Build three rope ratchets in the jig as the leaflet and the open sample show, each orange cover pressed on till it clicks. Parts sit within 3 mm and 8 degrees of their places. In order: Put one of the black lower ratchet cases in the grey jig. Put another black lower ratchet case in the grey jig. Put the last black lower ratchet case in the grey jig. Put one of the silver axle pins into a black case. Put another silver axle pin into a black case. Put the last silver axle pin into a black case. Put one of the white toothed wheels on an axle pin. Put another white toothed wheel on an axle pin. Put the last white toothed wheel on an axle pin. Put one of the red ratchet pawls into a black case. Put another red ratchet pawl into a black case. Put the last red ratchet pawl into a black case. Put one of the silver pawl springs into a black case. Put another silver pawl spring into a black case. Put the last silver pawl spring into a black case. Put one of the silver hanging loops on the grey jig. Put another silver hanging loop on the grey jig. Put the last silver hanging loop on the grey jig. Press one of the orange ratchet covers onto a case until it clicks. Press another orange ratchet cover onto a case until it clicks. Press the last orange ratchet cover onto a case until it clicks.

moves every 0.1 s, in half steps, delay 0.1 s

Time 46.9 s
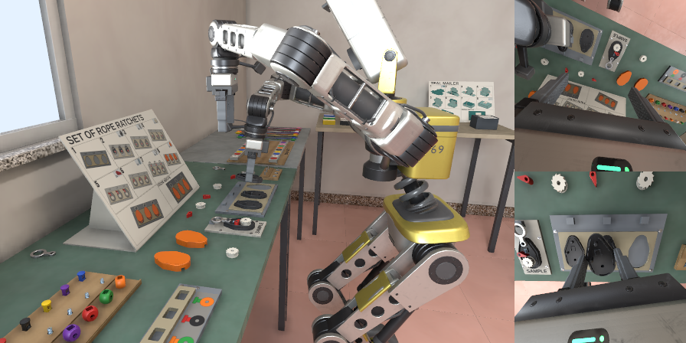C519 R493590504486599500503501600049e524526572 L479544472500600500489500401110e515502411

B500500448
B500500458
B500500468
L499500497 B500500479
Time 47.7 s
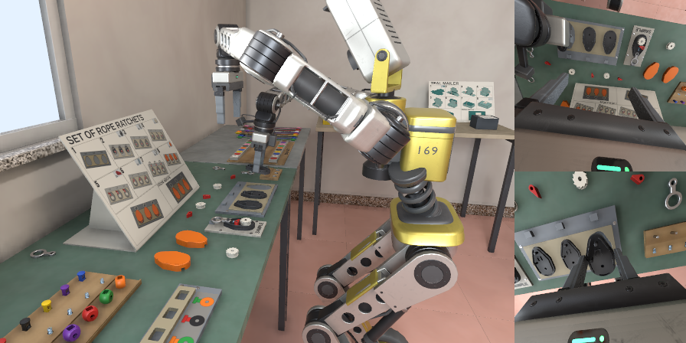C519 R500590523487599503522500598049e543526584 L480544494500600500470500405110e503502427

hold
hold
hold
R500510500
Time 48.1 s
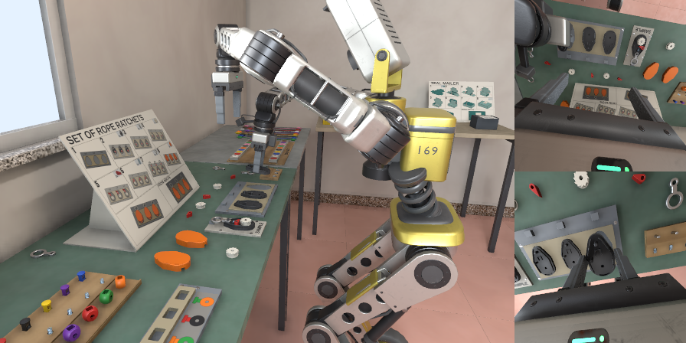C519 R500590523487599503522500598049e543526584 L480544494500600500470500405110e503502427

R500522500
R500538500
R500546500
R500544500
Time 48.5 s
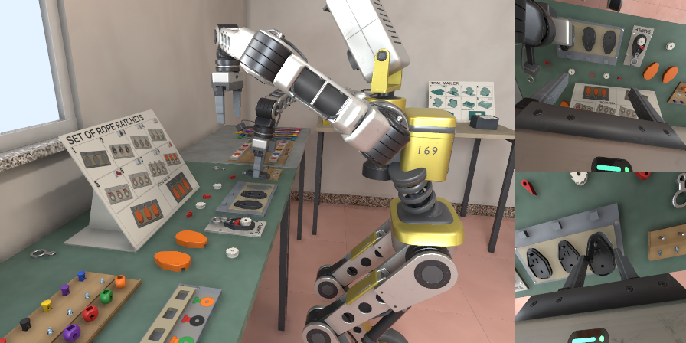C519 R500597523487599503522500598049e542530584 L480544494500600500470500405110e503502427

R499530497
R500514500
R500504500
hold
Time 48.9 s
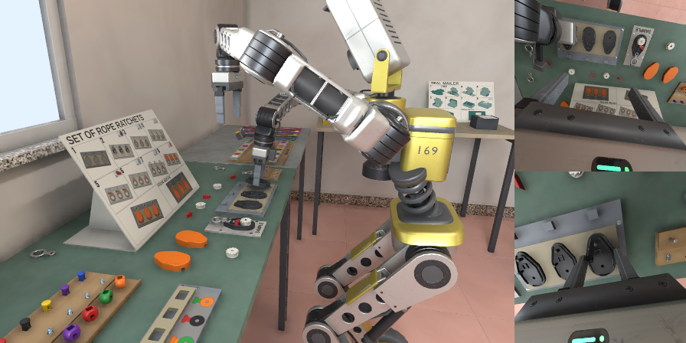C519 R500601523487599503522500598049e541532583 L480544494500600500470500405110e503502427

hold
R501504503
R502508505
R503510504
R502508501
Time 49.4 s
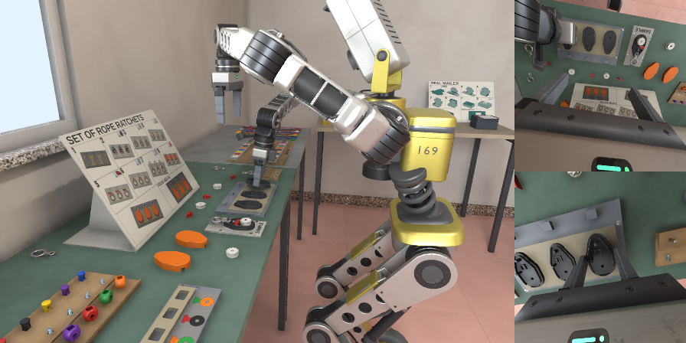C519 R500602523487599503522500598049e541533584 L480544494500600500470500405110e503502427

R505504498
R508502498499500497500
R505504498498500492500
R503506499496500486500
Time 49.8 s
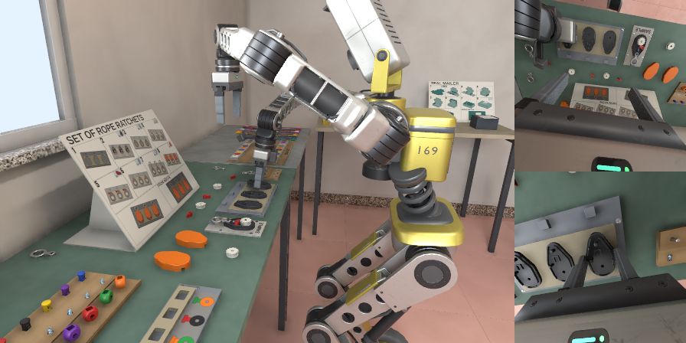C519 R501603523487599503522500598049e541533584 L480544494500600500470500405110e503502427

R501508498497500485500
R500506500498500487500
R500506500499500490500
R498504499498500492500
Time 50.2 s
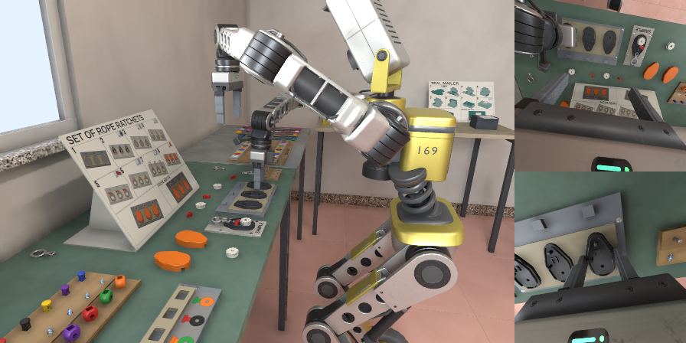C519 R501604523497600501522500598049e540535583 L480544494500600500470500405110e503502427

hold
hold
hold
R500500500500500500513
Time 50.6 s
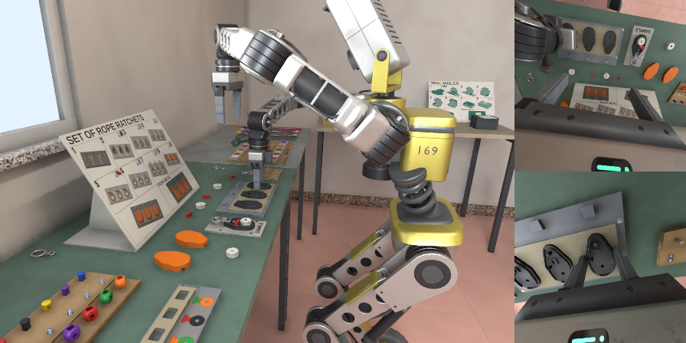C519 R501605523500600500522500598049e540536582 L480544494500600500470500405110e503502427

hold
hold
hold
R499494502
R499480502
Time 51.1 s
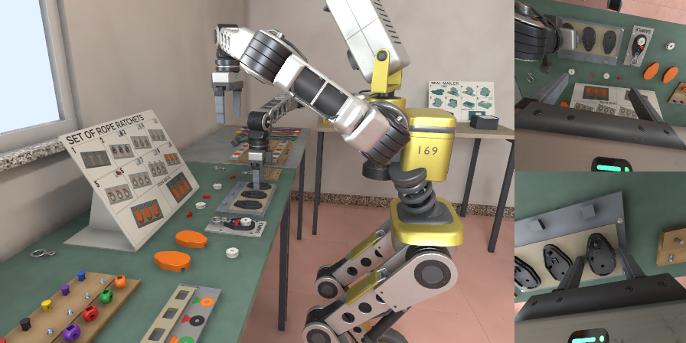C519 R501605523500600500522500598062e540536582 L480544494500600500470500405110e503502427

R502462505
R504446514
R507444541
R514452578e553474553
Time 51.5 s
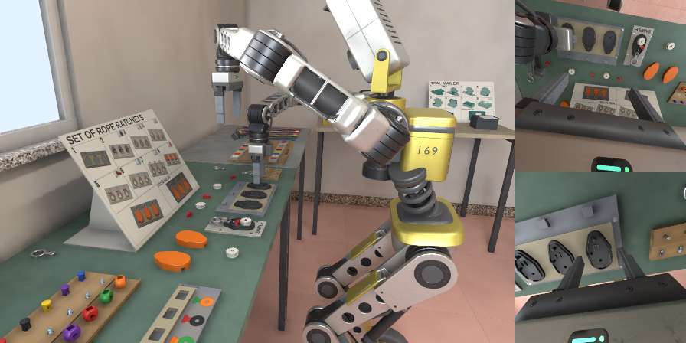C519 R501597524500600500522500598062e541532584 L480544494500600500470500405110e503502427

R520468605
R524484614
R523496616
R520504612
